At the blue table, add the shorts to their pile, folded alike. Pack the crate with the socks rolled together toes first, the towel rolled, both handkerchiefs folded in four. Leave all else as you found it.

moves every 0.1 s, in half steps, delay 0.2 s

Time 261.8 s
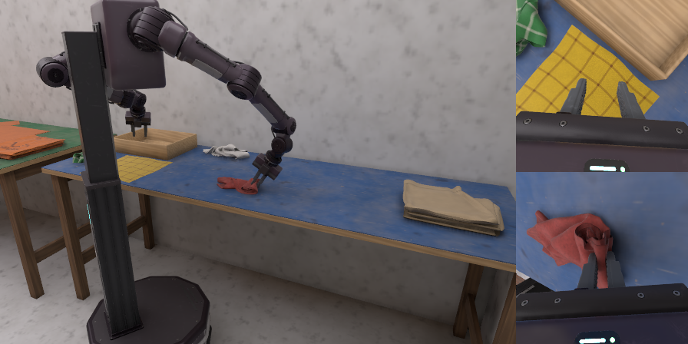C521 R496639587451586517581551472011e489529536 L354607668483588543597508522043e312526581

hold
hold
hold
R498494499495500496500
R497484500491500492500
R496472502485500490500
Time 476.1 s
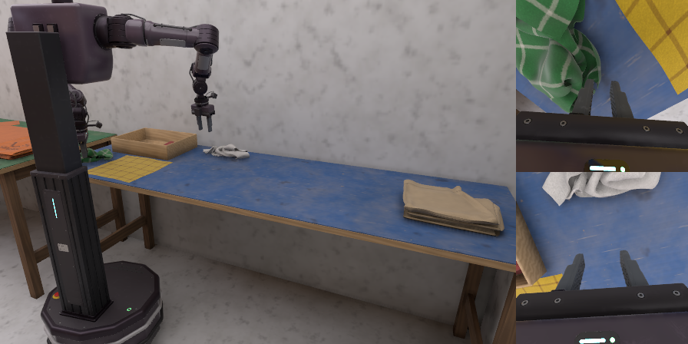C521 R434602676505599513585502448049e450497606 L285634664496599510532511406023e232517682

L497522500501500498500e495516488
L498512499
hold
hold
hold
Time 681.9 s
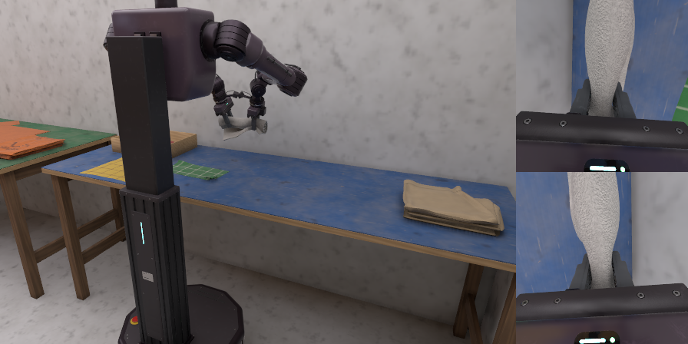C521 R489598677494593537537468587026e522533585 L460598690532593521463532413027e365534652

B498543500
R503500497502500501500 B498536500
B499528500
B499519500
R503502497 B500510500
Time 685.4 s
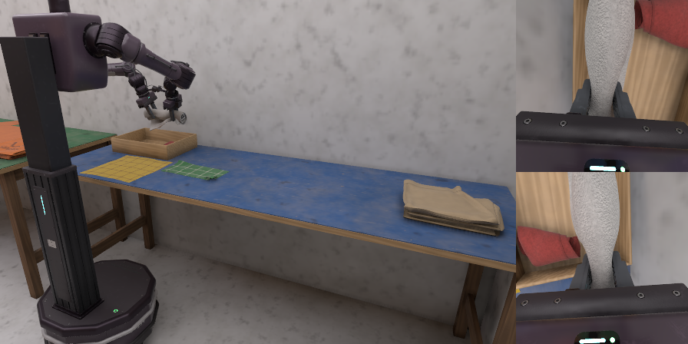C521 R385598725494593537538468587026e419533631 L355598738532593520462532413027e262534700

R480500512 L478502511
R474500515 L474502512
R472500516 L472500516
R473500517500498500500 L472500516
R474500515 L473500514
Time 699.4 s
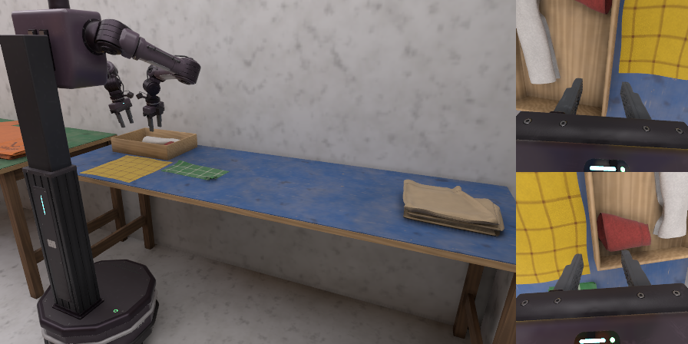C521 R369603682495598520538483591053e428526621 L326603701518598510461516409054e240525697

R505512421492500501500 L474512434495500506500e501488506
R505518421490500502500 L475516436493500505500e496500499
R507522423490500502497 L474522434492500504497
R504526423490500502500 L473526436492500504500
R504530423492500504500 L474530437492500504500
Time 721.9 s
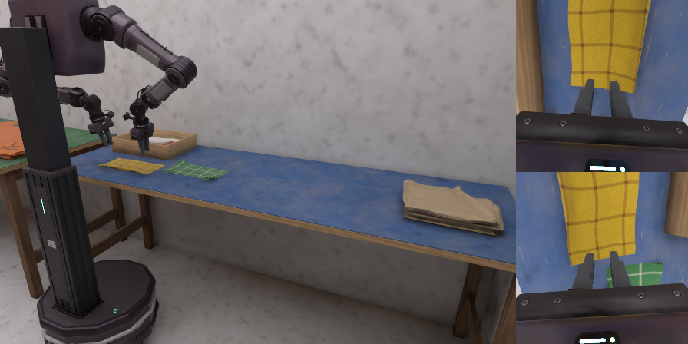C521 R368619643492598519536485592027e430527582 L317619664519598509465515408027e224547638

R494502542493466502500 L509502476494466498500
R493504540492466504500 L510502472494466495500
R491504539493466505500 L509504471494466498503
R489502538495466503500 L511504468494466498500
R488502534493466502503 L513504469495466496504
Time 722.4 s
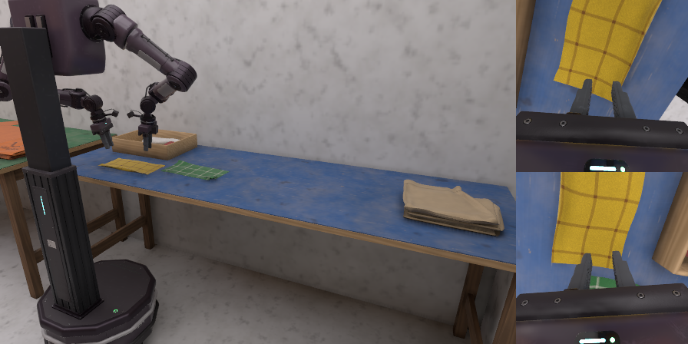C521 R367620654484598507504494600028e426531597 L320620658519598507496508400027e225547634

R485504531493464502500 L513504472495466496500
R483504527495464503504 L515504476493466496500
R482504519495466503500 L517504480494466495500
R481504513496466502500 L517504483497466497500
R480506509496466502500 L517504488498466499500
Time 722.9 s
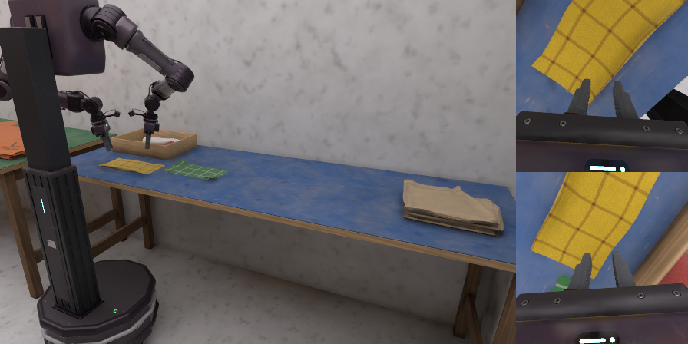C521 R363620663481598495471499596032e420533612 L324620650519598507529502404031e226548634

R480506509499466502500 L519506490500466497503
R479506506499464502500 L520508491501466498500
R479506506500464500503e482488544 L520508491501464498500
R478508508500466500500e483480548 L519506490501464498500
R480508509499466502500e481480549 L517508488503466500504
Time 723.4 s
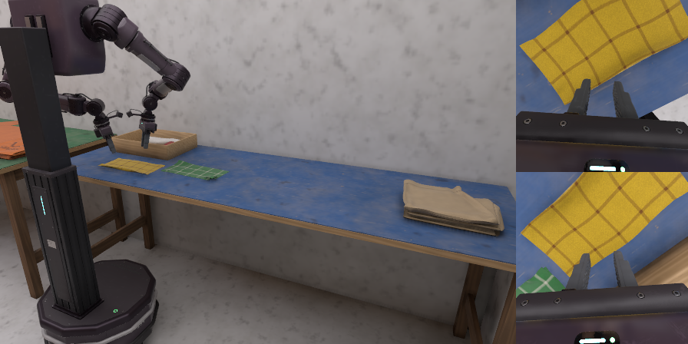C521 R358621666482597486441500581032e414532623 L329622648518598513559500419031e232551641

R481508508499464502500e476486542 L519510490501466498500
R481508508499464502500 L520510491501464498500
R478510505499466502500 L520508488501464498500
R479510506500466500500e469490534 L520508488501468498500
R482508506500472500500e476484532 L518508491501474498500
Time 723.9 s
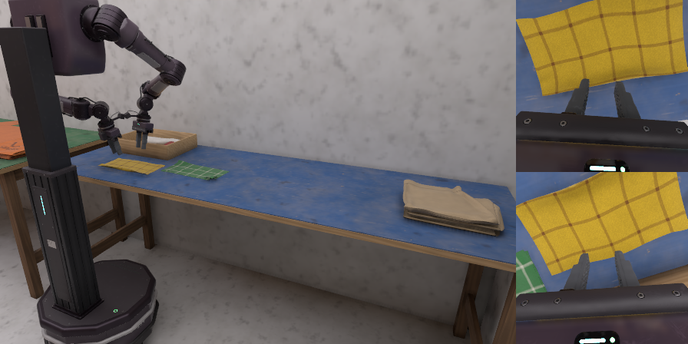C521 R352623668487597480417500556035e407529634 L335624645513597520583500444035e243555647

R488506505500480500500e482486524 L511508493500480500500
Re493492512 L504504495500490500500
hold
hold
L500502500
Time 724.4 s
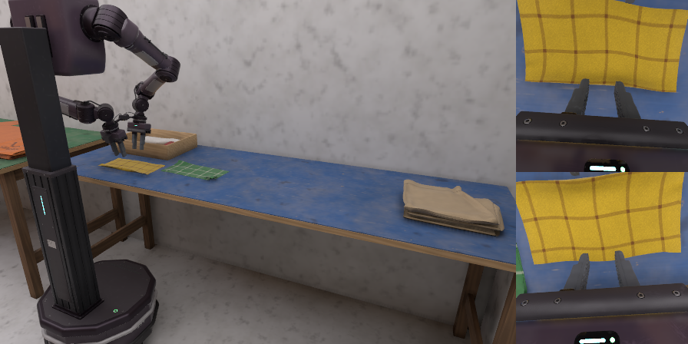C521 R349625670491597478408500540035e403526639 L338625644510597522592500460035e249556647

R498504499 L500506500
R500522500 L502522501
R500542500 L502540501
R500554503 L500556503
R501560506 L500562503
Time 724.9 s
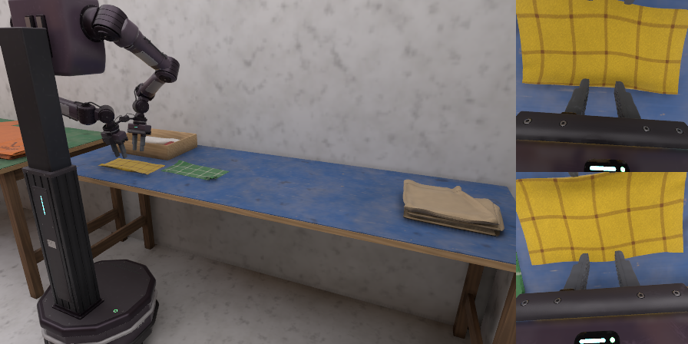C521 R349630670491597477408500540035e401528639 L338629644510597522592500460035e249557644

R502554501 L500554500
R500540500502500501500 L500540500
R498526499 L500524500
R500514497 L498514499
R498506499
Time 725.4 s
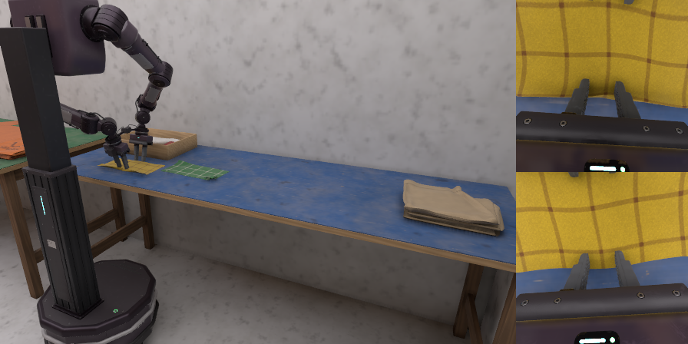C521 R350642671490597478408500540035e394532639 L339642645510597522592500460035e251558637

hold
hold
R498504499 L500506497
R498506499500500500497 L500508497500500500497
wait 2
L497506497500500500497
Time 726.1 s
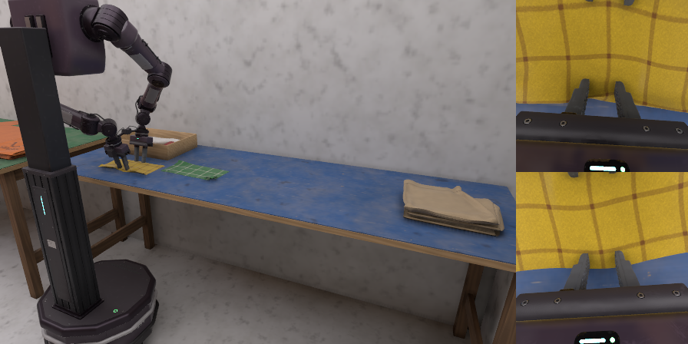C521 R349642671490597478408500540035e393532640 L339642645510597523592500460035e251558637

R500506497500500500497
L497508497500500500497
R500506497500500500497
L498506496499500502497
R500506497500500500497
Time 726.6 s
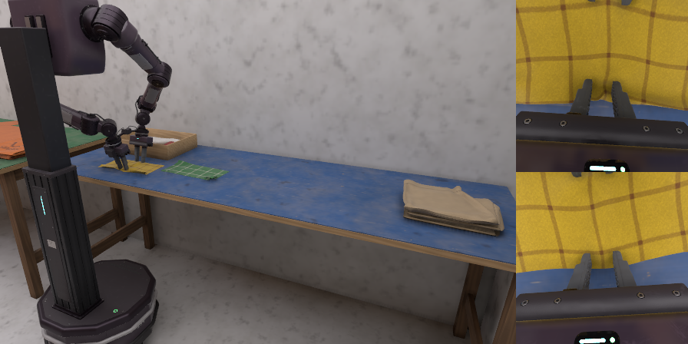C521 R349642671490597478408500540027e393532640 L339642645510597523592500461027e251558637

L498508499500500500497
R501506498500500500497
L498506499500500500497
R501506498500500500497
L497506497500500500497
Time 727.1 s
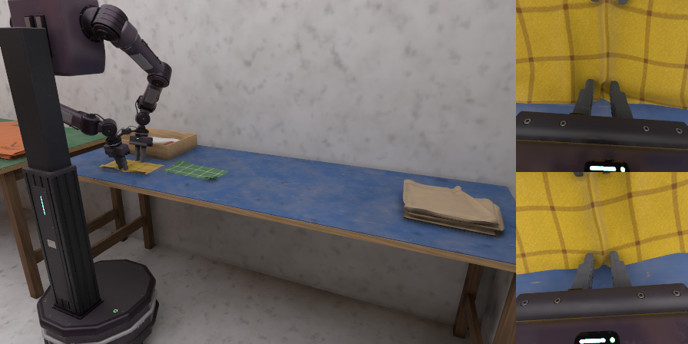C521 R349642671490597478408500539022e393532640 L339642645510597523592500461020e252558637

R500506497500500500497
L497506497500500500497
R501506498500500500497
L500506497500500500497
R503506497501500498497
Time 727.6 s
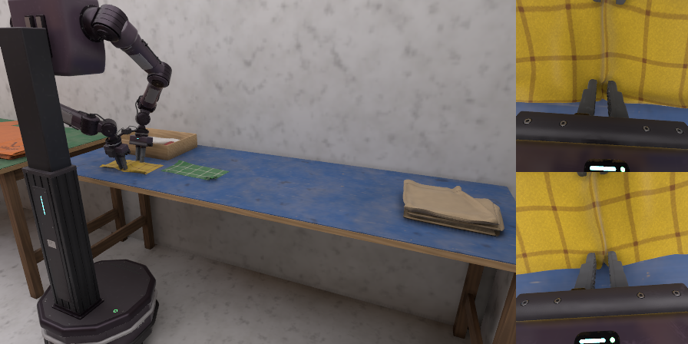C521 R349642671490597478408499539014e393532640 L339642645510597523592500461015e251558636

L500506497499502502497
R503506497500502500497
L500506497500500500497
R501506498498500499497
L497506497
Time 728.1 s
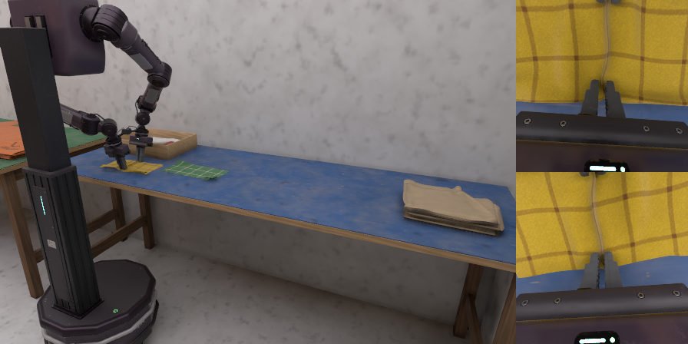C521 R349642671489597478408499540007e394532639 L339642645510597522592500460004e252558636

hold
hold
hold
R503494497 L497494497
R503482497501500498500 L497482497
R500474500 L500474500500500500497
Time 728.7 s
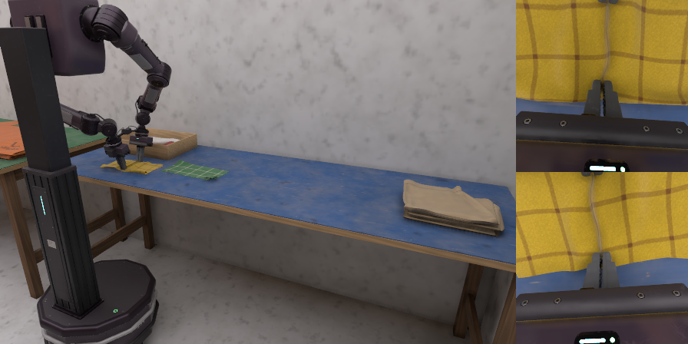C521 R349642671490597477408500539002e394532640 L339642645510597522592500461003e251558637

R500474500 L500476500
R501484498 L498486499
R500496497 L500496497500500500508
L500502497500500500508
hold
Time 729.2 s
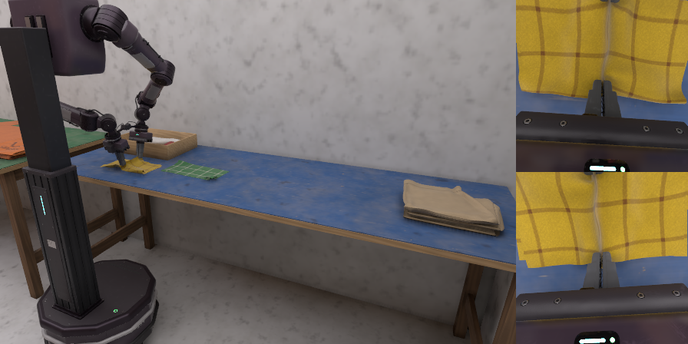C521 R350636671490597478408500539002e397530639 L338636645510597522592500460002e250557639

hold
hold
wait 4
R498500499 L498500499
R498490499 L498490499
R500480500 L498480499
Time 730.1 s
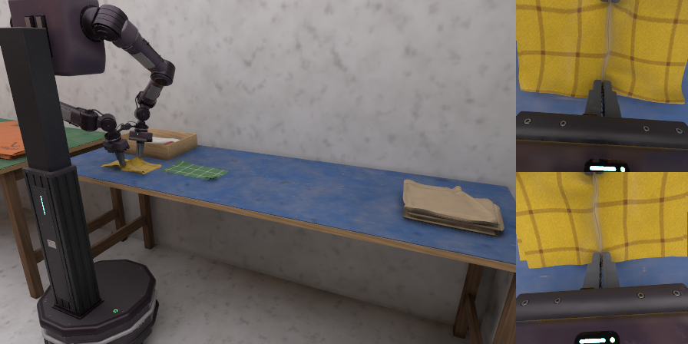C521 R349636671490597478408500539002e397530639 L338636645510597522592500460002e250557639

R500476500 L501476498
R498476499 L501478498
R500484497 L498486499
hold
hold
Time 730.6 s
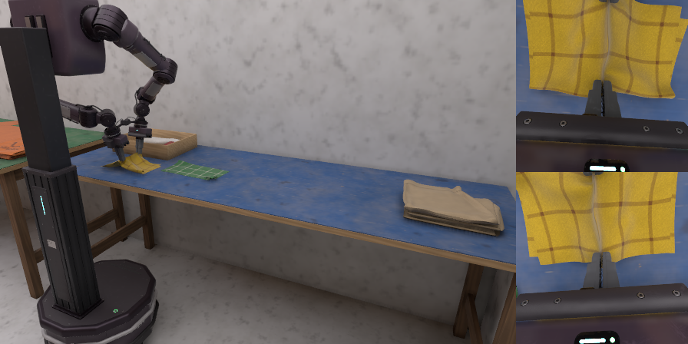C521 R350630671490597478408500539002e400528639 L339631645510597522592500460002e250557642

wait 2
R498516499 L500516497500500500490
R498530499 L500530497
R498532499 L498532499
R500526500500500500507 L500526500500500500510
R500522500 L500522497500500500508
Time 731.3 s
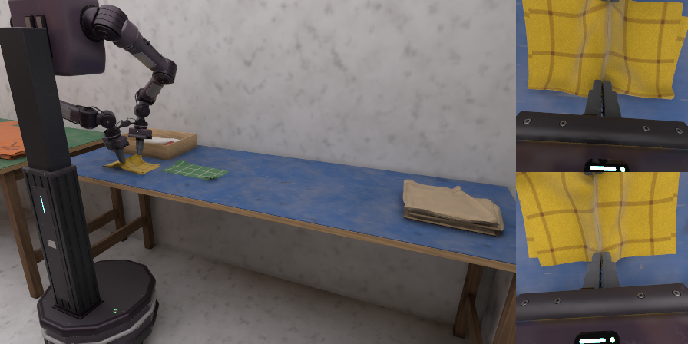C521 R349634671490597477408500539002e398530640 L338635645509597522592500461002e250557639

R500518497500500500540 L498516499500500500540
R500512497502500501540 L498510499501500498540
R498506499503500500540 L500508500501500498540
R500504500501500498532
hold
